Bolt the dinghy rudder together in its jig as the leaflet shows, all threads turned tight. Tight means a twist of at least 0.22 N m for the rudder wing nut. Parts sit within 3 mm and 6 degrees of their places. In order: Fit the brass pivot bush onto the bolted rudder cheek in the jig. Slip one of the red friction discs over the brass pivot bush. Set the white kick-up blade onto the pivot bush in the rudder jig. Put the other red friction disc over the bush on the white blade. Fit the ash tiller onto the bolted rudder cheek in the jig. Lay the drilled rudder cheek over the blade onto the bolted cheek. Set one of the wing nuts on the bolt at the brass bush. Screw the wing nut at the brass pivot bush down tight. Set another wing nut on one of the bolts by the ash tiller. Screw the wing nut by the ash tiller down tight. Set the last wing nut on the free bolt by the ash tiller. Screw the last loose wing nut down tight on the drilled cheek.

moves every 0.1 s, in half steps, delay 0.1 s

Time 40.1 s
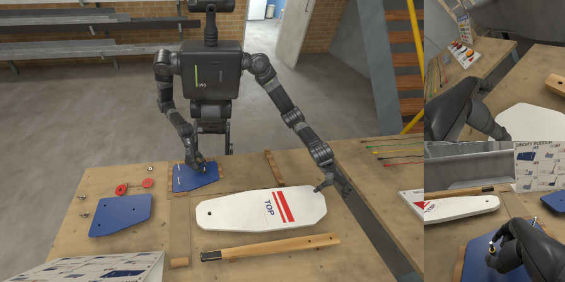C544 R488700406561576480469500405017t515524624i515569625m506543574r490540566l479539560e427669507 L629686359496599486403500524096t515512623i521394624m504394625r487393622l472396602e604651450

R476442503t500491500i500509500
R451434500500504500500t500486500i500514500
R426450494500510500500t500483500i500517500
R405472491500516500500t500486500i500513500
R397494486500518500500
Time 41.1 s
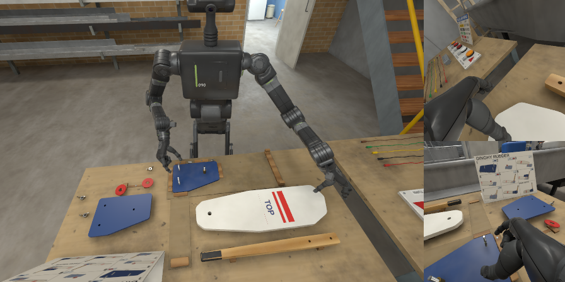C544 R447689401555576466447500415049t515502624i515591625m506543574r490540566l479539560e406660512 L629686359496599486403500524096t515512623i521394624m504394625r487393622l472396602e604651450

R395506483501520502500
R398512483500520500500
R400518482500518500500
R408532484501512502500
R421540486e463478490
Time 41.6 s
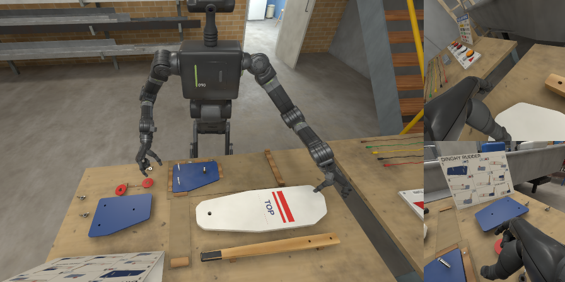C544 R421693396549577458435500424049t515502624i515591625m506543574r490540566l479539560e399655513 L629686359496599486403500524096t515512623i521394624m504394625r487393622l472396602e605651450

R437544490e465480489
R451536490e474486488
R474522495
R489508497
hold
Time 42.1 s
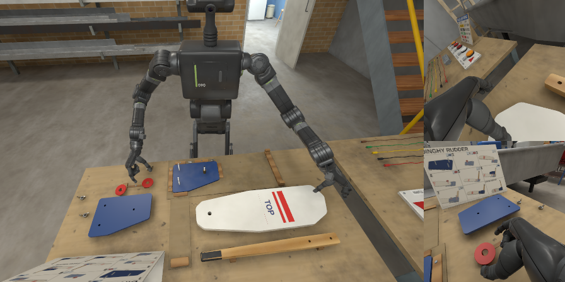C544 R410701394548577458434500424049t515502624i515591625m506543574r490540566l479539560e393652510 L628686359496599486403500524096t515512623i521394624m504394625r487393622l472396602e604651450

hold
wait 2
R502500499
R504500500
hold
hold
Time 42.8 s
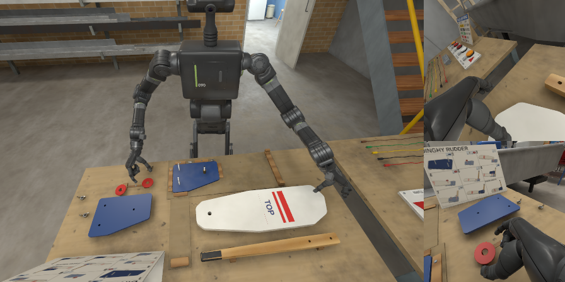C544 R411701394548577458434500425049t515502624i515591625m506543574r490540566l479539560e393652510 L629686359496599486403500524096t515512623i521394624m504394625r487393622l472396602e604651450

hold
R506522491
R516542483502502499500
R521546480
R517534482
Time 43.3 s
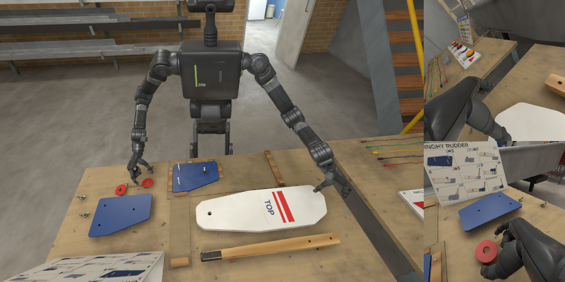C544 R413707392548577458434501425049t515502624i515591625m506543574r490540566l479539560e398657508 L628686359496599486403500524096t515512623i521394624m504394625r487393622l472396602e604651450

R508520490
hold
hold
R500498500
Rt500504500i500496500
Rt500510500i500491500
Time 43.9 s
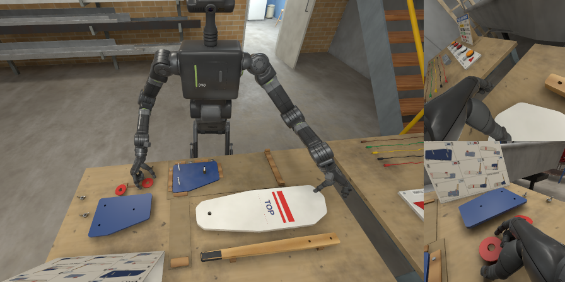C544 R415710391548577458434500425049t515502624i515591625m506543574r490540566l479539560e400659506 L629686359496599486403500524096t515512623i521394624m504394625r487393622l472396602e604651450

Rt500513500i500487500
Rt500512500i500487500
Rt500510500i500488500
Rt501501500i501497500l500500499
Rt501506499i501494499m500500497r500500497l500500497
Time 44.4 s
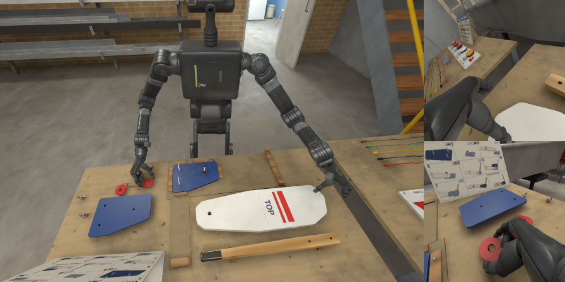C544 R415710391548577458434500425034t514512624i515579626m506543574r490540566l479539560e400659506 L629686359496599486403500524096t515512623i521394624m504394625r487393622l472396602e604651450

Rl501500497
Rt500509499i500493499m500500497r500500497
Rt500508500m500500497r500500497l501501498
hold
Ri501492500m500500497r500500497l500500498
Rm500500497r500500497l500500498
hold
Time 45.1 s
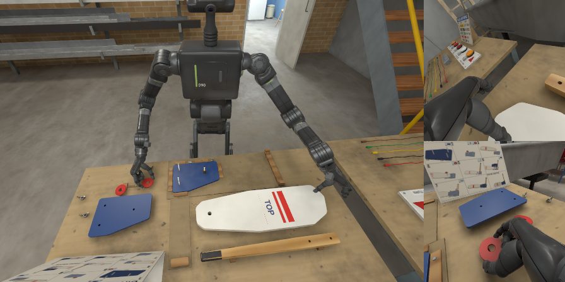C544 R415710391548577458434501425034t515513624i515579625m506543568r490540561l479540555e400659506 L629686359496599486403500524096t515512623i521394624m504394625r487393622l472396602e604651450

R499494498i501492499m500500497r500501498l500501498
R500476500
R506454501
R529434505502496503500m500501499r499501499
R552424508507492507500e497498499
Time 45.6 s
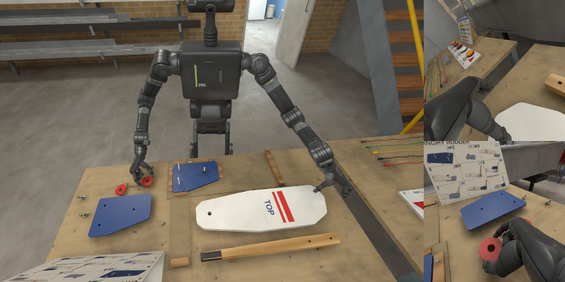C544 R416704391548577458434500425034t515512624i515579625m506544565r490541558l479541553e399658508 L629686359496599486403500524096t515512623i521394624m504394625r487393622l472396602e604651450

R573424511509490511500e504508491
R584434514510490513500e512516481
R597454515510484513500e519522474
R601470515507480512500e522524467
R605486517507476512500
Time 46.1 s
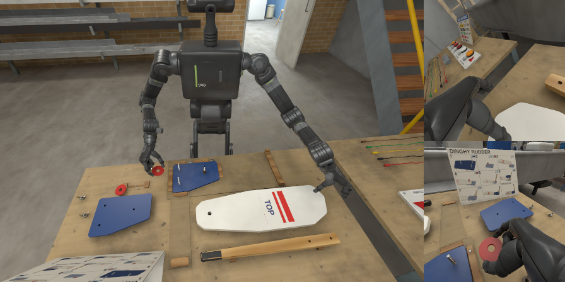C544 R436688395543585469442500418034t515512624i515579625m506544564r490541558l478541553e402662503 L629686359496599486403500524096t515512623i521394624m504394625r487393622l472396602e605651450

R606494519507478507500
R606500519502480499500
R606500519496482490500
R603500521494484487500
R603500521495484484500e542512507
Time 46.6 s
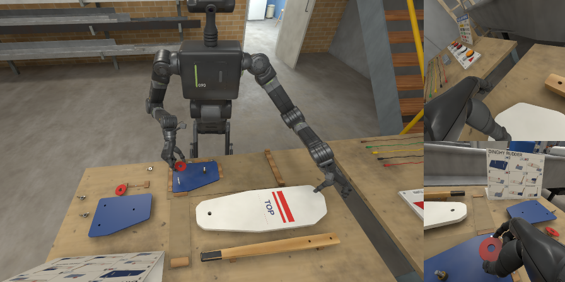C544 R464687401547586478457500410034t515512624i515579625m506544564r490541558l478541553e415668500 L629686359496599486403500524096t515512623i521394624m504394625r487393622l472396602e605651450

R603502521495484484500e542510507
R596508518493484485500e540510508
R568532514495490489500e526504515
R536556508496494490500e509498518
R512562504e499494517
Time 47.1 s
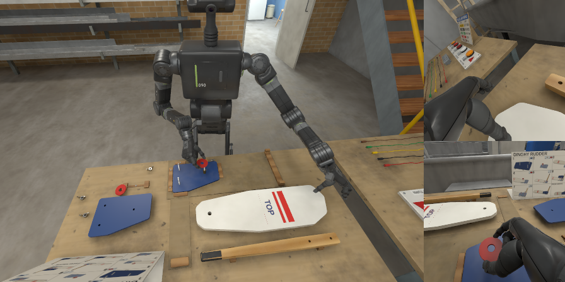C544 R488692405558579481468500405034t515512624i515579625m506544564r490541558l478541553e423670503 L629686359496599486403500524096t515512623i521394624m504394625r487393622l472396602e604651450

R500552500500500496500e498496513
R497530499e499498506
R497512499499500498500e499500503
R497500499e499500503
hold
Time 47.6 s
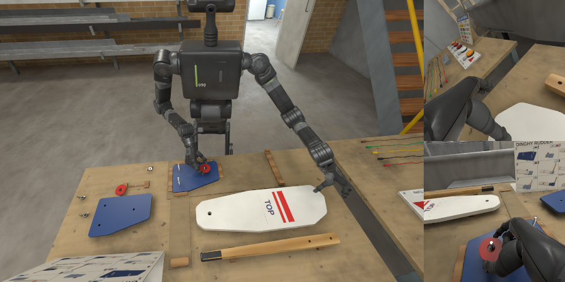C544 R489701406561577480469500405034t515512624i515579625m506544564r490541558l478541553e422669504 L629686359496599486403500524096t515512623i521394624m504394625r487393622l472396602e604651450

hold
R495502496
R494504494
R497508495
R498510497
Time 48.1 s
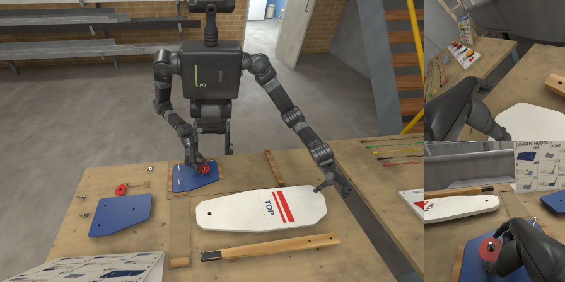C544 R488701405561577480469500405034t515512624i515579625m506544564r490541558l478541553e422669504 L629686359496599486403500524096t515512623i521394624m504394625r487393622l472396602e604651450

R499512498
R497510499
R498512501
R497512499
R499512498
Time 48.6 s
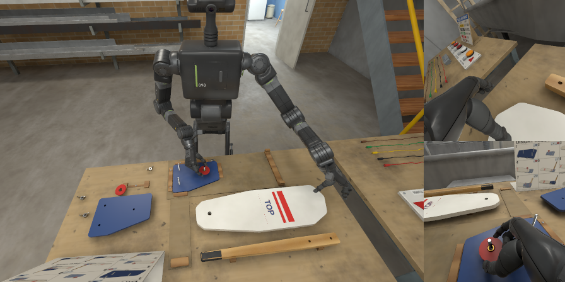C544 R488705405561577480469500405034t515512624i515579625m506544564r490541558l478541553e422669504 L629686359496599486403500524096t515512623i521394624m504394625r487393622l472396602e604651450

R499510498
R497510499
R497510499
hold
hold
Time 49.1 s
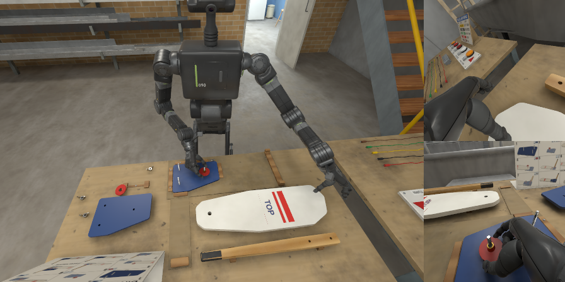C544 R488707405561577480469500405034t515512624i515579625m506544564r490541558l478541553e423669504 L629686359496599486403500524096t515512623i521394624m504394625r487393622l472396602e604651450

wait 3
R497500499
hold
hold
R497500499t500504500i500496500 L499504498
Rt499500500i500500501 L497512499
Rt500499500i500501500 L497516499
R497494499t499498500i500501500 L497518499
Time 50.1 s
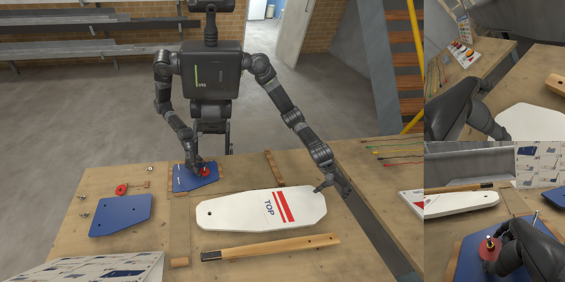C544 R488707405561577480469500405035t515512624i515580626m506544564r490541558l478541553e422669504 L629688359496599486403500524096t515512623i521394624m504394625r487393622l472396602e604652451

R492466503t500497500i500502499 L499518498
R487434501t500497500i500503500 L497520499
R480412491501498502500t500494500i500508500m500499504r500500502l500499502 L498520501
R477412474501494506500t500496500m500500506r500499504l500499504e466504446 L498520501
R477438441501486513500t500497500m500500506e458510399 L497518499
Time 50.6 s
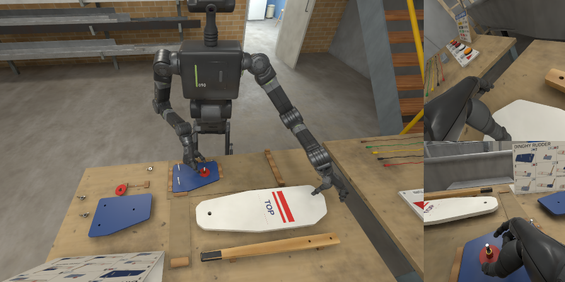C544 R485694404560578481470500405043t515506625i515586626m506544566r490541559l478540554e418669500 L629693360496599486403500524096t515512623i521394624m504394625r487393622l472396602e603653451

R479470409504478521500m500500506l500500503e461506362 L496518498
R478492389504474526500r500500502 L498518497
R478496384504472528500l500500502 L501514497
R477498387504472528500m500500501r500500502 L500514500
R477494387502472527500m500500501r500500502l501500501 L498512501
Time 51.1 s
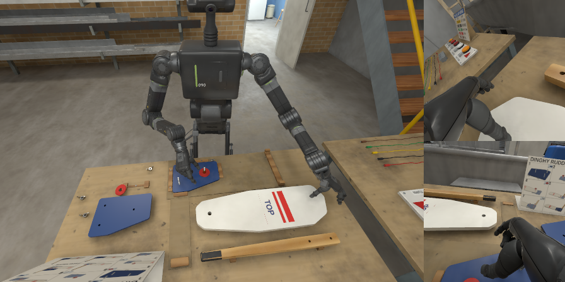C544 R479688380545589494490498400047t515504625i515589626m506544573r490540563l478540558e411667464 L629698359496599486403500524096t515512623i521394624m504394625r487393622l472396602e602654451

R481498390502474527500r500500502 L497510502
R483502393501476525500r500500502 L498508501
R490514400502482518500l500499501 L498506501
R495526409499490510500
R501532426
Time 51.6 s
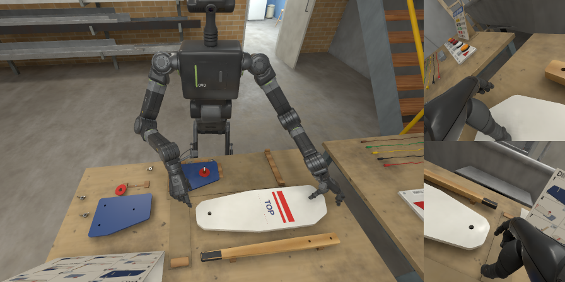C544 R475691353526596504511501401047t515504625i515589626m506544574r490540566l478539559e415658437 L629701359496599486403500524096t515512623i521394624m504394625r487393622l472396602e601655452

R504530446
R504520472l501500500
hold
hold
hold
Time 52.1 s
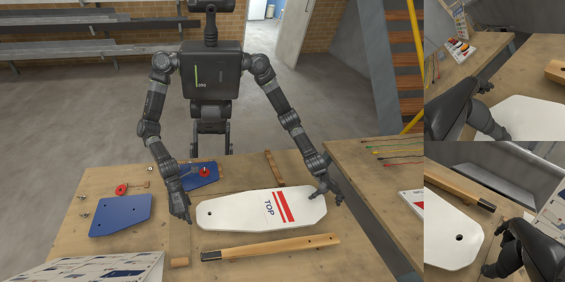C544 R476696343526597504512500401047t515504625i515589626m506544574r490540566l479539559e420656433 L628701359496599486403500524096t515512623i521394624m504394625r487393622l472396602e601655452

hold
hold
L499496503
R498498504 L498494504
hold
hold
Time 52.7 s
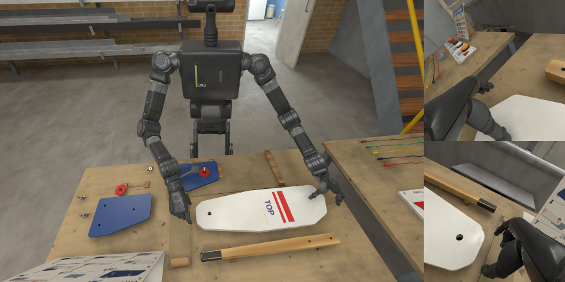C544 R475696343526597503512500401047t515504625i515589626m506544574r490540566l479539559e420656433 L628701359496599486403500524096t515512623i521394624m504394625r487393622l472396602e601655452

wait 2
Lt517491502i501493497m500497500
Lt548461497i502480490m500484497r499493498l499498499
Lt559431479i504471482m500471491r498479491l496494496
Lt537412459i505469476m500463482r496474486l492488490
Lt498421456i504481482m500471481r496473481l491486488
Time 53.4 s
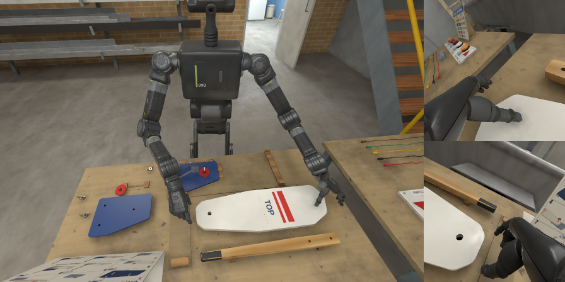C544 R475696343526597503512500401047t515504625i515589626m506544574r490540566l479539559e420656433 L628701359496599486403500524077t572463614i524371611m504371620r486379616l470392600e601655452

Lt481451471i502491490m500485488l492487487
Lt483480488i500497497m501494494r499494495l496495494
Lt491494498i499507505m501502501r500501501l498499498
Lt499499500i498528513m500520512r501512509l500502501
Lt503503502i497549509m500544514r502533513l502515507
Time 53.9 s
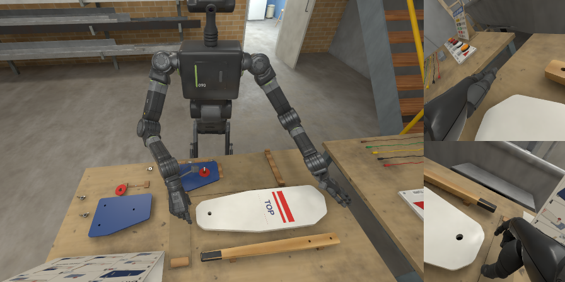C544 R475696343526597503512500401047t515504625i515589626m506544574r490540566l479539559e420656433 L628701359496599486403500524026t560399576i526364605m505351606r483360603l461382592e601655452

Lt504505503i498549497m500556505r503550506l505534507
Lt502503502m500541497r503547495l506543498
Lt503502501m500521495r502527493l504530493
Lt502502501i500503498m500508497
Lm500504497r500503498l500504497
